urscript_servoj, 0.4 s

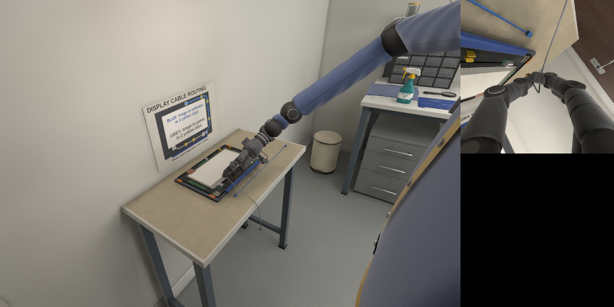R joints 75 59 -116 100 -4 28 3, 716 -187 914, 15 88 -45, -72 41 56, 13, tips 0 -18 180, 15 -3 169, -15 40 178. Torso joints 846. Base. Camera 164 330 1468, 61 -59 -52, -72 -70 -5
servoj([1.3160, 1.0324, -2.0210, 1.7500, -0.0744, 0.4857, 0.0595])
rq_move(233)
set_thumb([0.000, -0.018, 0.180])
set_index([0.015, -0.003, 0.169])
set_middle([-0.015, 0.040, 0.178])
set_torso([0.846])
set_base([0.000, 0.000, 0.0000])

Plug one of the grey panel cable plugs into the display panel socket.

servoj([1.2990, 0.9655, -2.0157, 1.6545, -0.0433, 0.5243, 0.0843])
rq_move(255)
set_thumb([0.000, -0.009, 0.177])
set_index([0.015, -0.010, 0.166])
set_base([0.000, 0.000, 0.0002])
